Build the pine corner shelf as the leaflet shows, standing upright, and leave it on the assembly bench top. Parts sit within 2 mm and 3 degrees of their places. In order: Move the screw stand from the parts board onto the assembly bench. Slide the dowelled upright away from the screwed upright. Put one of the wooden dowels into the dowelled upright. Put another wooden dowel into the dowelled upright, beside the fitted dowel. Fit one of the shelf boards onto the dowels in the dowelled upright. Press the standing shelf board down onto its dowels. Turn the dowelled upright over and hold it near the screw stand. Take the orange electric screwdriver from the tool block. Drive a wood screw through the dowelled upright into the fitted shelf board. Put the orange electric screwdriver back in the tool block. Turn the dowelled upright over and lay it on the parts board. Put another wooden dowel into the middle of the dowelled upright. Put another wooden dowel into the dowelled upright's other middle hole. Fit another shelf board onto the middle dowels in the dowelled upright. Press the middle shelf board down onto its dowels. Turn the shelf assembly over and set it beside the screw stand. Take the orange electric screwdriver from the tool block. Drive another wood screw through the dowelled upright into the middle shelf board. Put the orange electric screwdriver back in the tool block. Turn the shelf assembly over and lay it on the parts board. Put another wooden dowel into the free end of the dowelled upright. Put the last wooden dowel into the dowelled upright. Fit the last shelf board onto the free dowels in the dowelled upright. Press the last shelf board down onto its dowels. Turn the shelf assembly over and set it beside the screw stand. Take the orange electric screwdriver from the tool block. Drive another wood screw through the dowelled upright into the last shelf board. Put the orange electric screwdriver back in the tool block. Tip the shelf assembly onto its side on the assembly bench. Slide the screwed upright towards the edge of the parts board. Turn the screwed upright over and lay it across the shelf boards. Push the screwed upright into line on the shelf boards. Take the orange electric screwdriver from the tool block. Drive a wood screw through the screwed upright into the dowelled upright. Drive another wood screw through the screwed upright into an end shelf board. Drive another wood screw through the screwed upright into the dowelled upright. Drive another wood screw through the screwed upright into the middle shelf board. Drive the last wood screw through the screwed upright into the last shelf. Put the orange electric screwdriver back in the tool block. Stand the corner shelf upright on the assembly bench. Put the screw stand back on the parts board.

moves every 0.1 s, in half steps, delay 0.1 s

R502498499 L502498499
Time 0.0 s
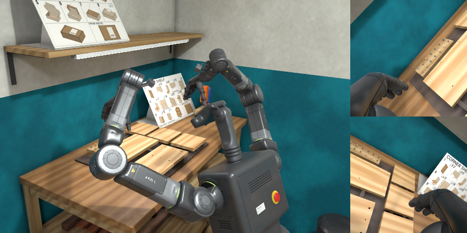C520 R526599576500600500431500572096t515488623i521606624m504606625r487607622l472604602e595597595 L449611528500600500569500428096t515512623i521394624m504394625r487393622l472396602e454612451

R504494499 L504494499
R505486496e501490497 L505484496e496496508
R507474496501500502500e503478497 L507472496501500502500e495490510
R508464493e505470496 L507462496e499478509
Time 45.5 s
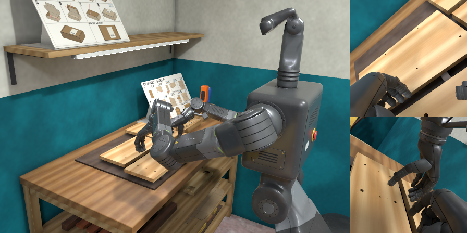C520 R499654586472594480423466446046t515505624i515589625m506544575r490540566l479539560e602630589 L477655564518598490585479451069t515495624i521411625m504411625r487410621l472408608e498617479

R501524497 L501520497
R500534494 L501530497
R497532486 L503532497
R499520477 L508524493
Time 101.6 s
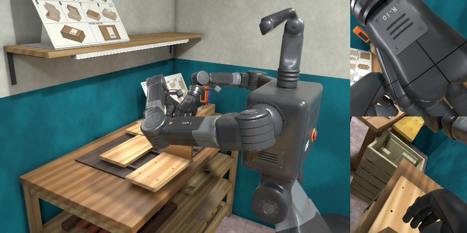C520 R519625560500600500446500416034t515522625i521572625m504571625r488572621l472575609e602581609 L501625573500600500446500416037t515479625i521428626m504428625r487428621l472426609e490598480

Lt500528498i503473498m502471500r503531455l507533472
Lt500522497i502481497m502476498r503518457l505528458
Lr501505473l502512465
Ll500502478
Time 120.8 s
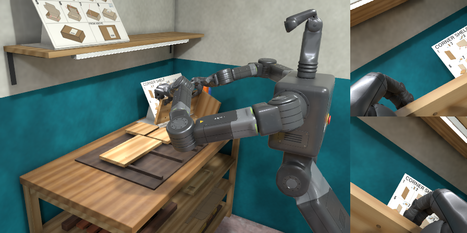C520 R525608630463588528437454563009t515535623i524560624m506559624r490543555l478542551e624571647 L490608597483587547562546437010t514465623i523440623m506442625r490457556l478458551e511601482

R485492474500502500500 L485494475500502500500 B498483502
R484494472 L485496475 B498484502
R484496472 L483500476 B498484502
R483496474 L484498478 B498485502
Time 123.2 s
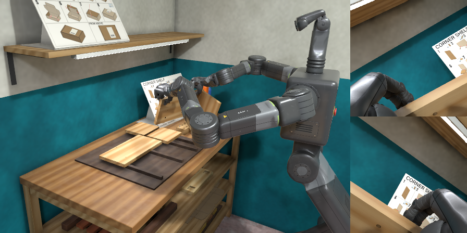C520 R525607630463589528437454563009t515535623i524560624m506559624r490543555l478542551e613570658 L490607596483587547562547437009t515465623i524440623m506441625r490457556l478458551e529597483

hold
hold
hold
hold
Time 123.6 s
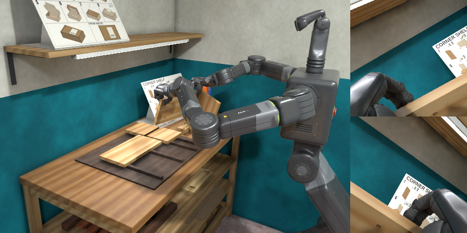C520 R524607629463589528437454563009t515535623i524560624m506559624r490543555l478542551e613570658 L490608596483587547562547437009t515465623i524440623m506441625r490457556l478458551e529597482

hold
R518496515504498505500 L522498516503498503500
R534498533507496508500 L543498527506496506500
R551500550508492512500 L563498542508492512500
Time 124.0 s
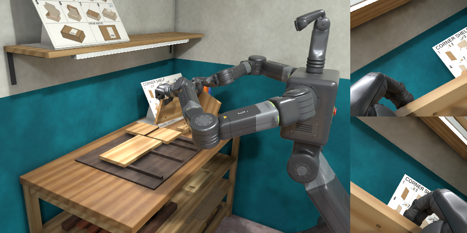C520 R526607631461587529437452561009t515535623i524560624m506559624r490543555l478542551e614570659 L492608597482586548562548438009t515465623i524440623m506441625r490457556l478458551e529597483

R560500558509490514500e586510549 L574498551509490514500
R566502562512492515500e593512544 L580500553511490513500
R566500562512492515500e603512541 L580500553512490515500
R565502560512490515500e606516531 L580500553512490515500t510451464i498514495
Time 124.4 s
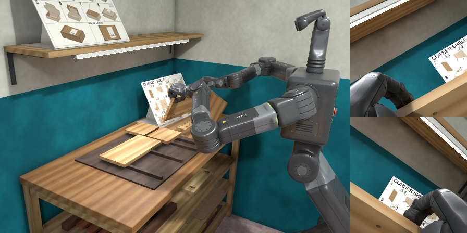C520 R538608644451581533439442554009t515535623i524560624m506559624r490543555l478542551e631573668 L506608607471580552560558445009t515465623i524440623m506441625r490457556l478458551e531606491

R563500561512490515500e615514528 L580502553512490515500
R562500559512490515500e614514518 L577500552513490514500
R562500559512490515500e613514508 L579502551513490514500
R564500558512490515500e618514500 L579502551512490515500
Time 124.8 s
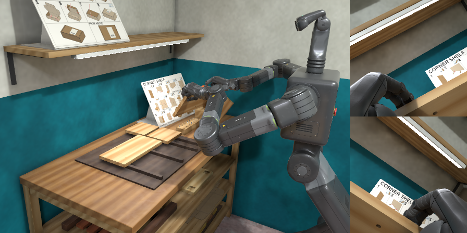C520 R550609657441572535442431544009t515535623i524560624m506559624r490543555l478542551e654576674 L521608618458571556557569455009t515464622i524439624m506441625r490457556l478458551e536615505

R562500559512492515500e614512493 L580504553512490515500t509452465i497516494m498528483
R562498559512492517500 L580502553513490514500
R562504557512490517500 L578508549513490514500
R559506556516490522500 L574510549515490520500e553524568
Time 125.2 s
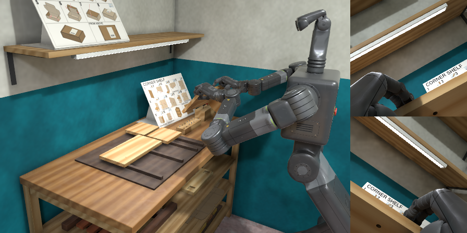C520 R563610670431563536448422535009t515535623i524560624m506559624r490543555l478542551e678579672 L536609630447561559552578465009t515464622i524439624m506441625r490457556l478458551e545622520

R554512551519492525500 L566516545517492524500e547516558
R541520539520496527500 L552524535518494528500e534506543
R525524523519496530500 L533528522520496529500e517496530
R510528509519498531500 L516532509520498529500e510498516
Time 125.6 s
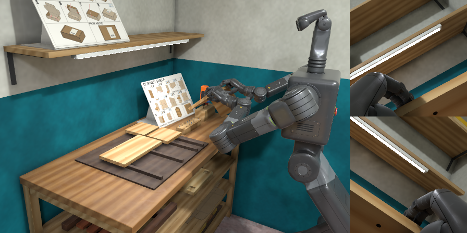C520 R573613681420545539461411522009t515535623i524560624m506559624r490543555l478542551e691580668 L549612639434543562538590477010t515464622i524439624m506441625r490457556l478458551e554626531

R503530501519498531500 L505534502519500530500
R497530499519498531500 L500534500516500528500e520518504
R497528497519500530500 L500532500515500526500e521518506
R499522496515500525500 L500526500514500523500
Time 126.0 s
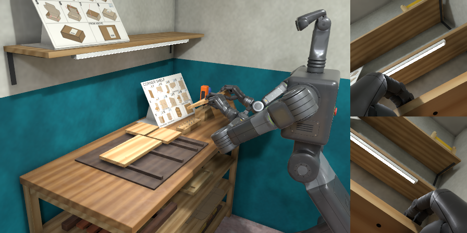C520 R573620682412521542481402509009t515535622i524560624m506559624r490543555l478542551e682585671 L549619640427520565518598489009t515464622i524439624m507440625r490457556l478458551e556627533

R498516494511500520500 L502518499512500517500
Ri496480490
R498498494 L503500497503500503500
Lt509453466i497517493m498529481
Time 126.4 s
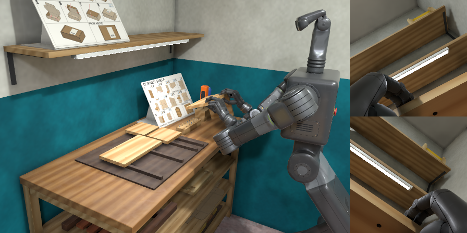C520 R573623682410510543491400504009t515536622i521561624m506559625r490543555l478542551e675591672 L549622640426508566508600496009t515464622i524439624m507440626r490457556l478458551e559629534

Rt507546470i500479490 L501496497
hold
R499492496
hold
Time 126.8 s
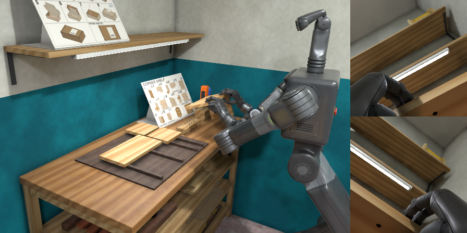C520 R573623682410510543491400504009t515535623i527560624m506559624r490543555l478542551e674591672 L549623640426508566507600496009t515464622i524439624m506440625r490457556l478458551e559629534

R496504495503500501500 L497508499
R490518495505500502500 L492524501502500499500
R492530494 L495534498504500499500
R499532490505500502500e472518499 L502536495504502501500e527524497
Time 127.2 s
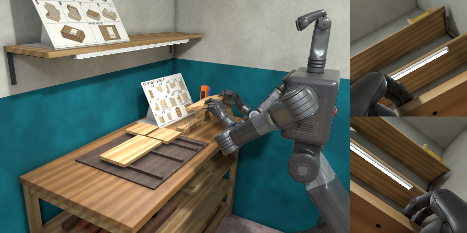C520 R572626683410509543492400503009t515535623i528560624m506559624r490543555l478542551e673592672 L548626640426507566507600497009t515464622i524439624m506440625r490457556l478458551e560630534

R512528485505502502500 L513532489e530528494
R521522482506502504500 L525524485503500503500e524522496
R528520478504500505500 L530520481
R529522480504500505500 L532520483504500505500
